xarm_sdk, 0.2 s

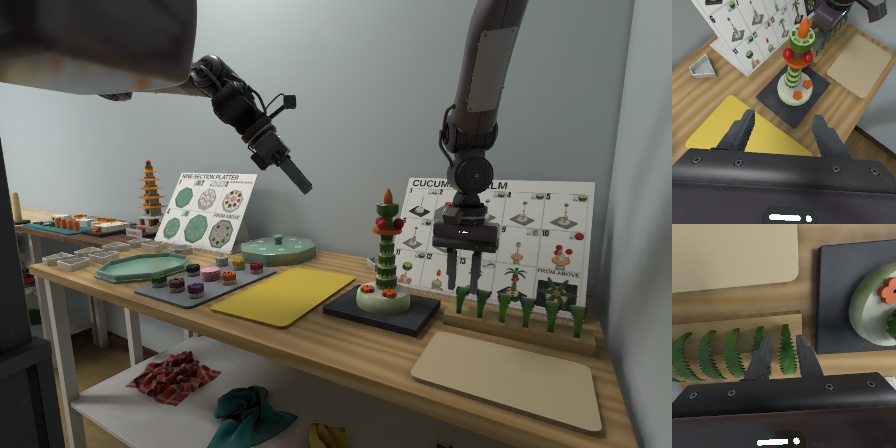R 446 -440 860, 0 0 -100, 13 99 0, 29. L 404 -127 1044, 30 -57 -76, -89 -46 0, 70. Base. Camera -249 -471 1095, 91 38 -18, 39 -92 0
right.set_servo_cartesian([446.3, -439.8, 859.8, -180.0, 0.3, 172.4])
right.set_gripper_position(225)
left.set_servo_cartesian([403.9, -127.0, 1043.7, -179.7, -40.1, -63.2])
left.set_gripper_position(541)
base.move(0.0, 0.0, 0.0)

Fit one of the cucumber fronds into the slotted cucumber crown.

right.set_servo_cartesian([457.1, -438.8, 847.5, -179.7, -0.2, 171.9])
left.set_servo_cartesian([404.3, -126.8, 1043.5, -179.7, -40.2, -63.1])
base.move(0.1, 0.0, 0.0)
